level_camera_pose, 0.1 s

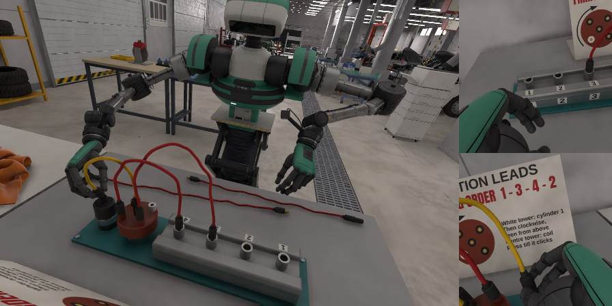R -290 388 443, 60 67 -44, -58 0 -81, 8, tips 23 39 122, 22 67 126, 0 57 123, -10 43 56, -22 42 51. L 196 379 527, -42 91 -2, -3 1 100, 25, tips 16 -27 124, 24 -67 126, 6 -67 125, -10 -40 66, -21 -39 59. Base. Camera 523, 6 48 88, 99 -11 0
R428597361560567456442500419008t500500500i500500500m500500500r500500500l500500500 L549595382458591498497501600025t500500500i500500500m500500500r500500500l500500500 B500500500

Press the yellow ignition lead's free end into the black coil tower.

R427598363560567457442500419000t500534480i497471488m505481489 Lr500500499
